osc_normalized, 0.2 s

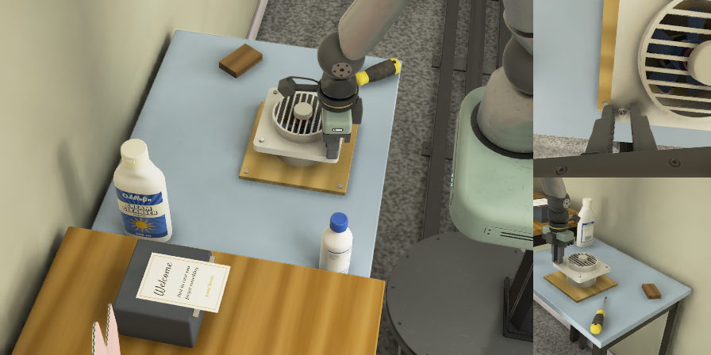R 363 109 824, 0 0 -100, 20 -98 0, 17. Camera 279 1111 1932, 13 -63 -77, -98 -20 0

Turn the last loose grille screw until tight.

[-0.001, 0.003, 0.001, -0.002, -0.003, 0.230, 1.00]
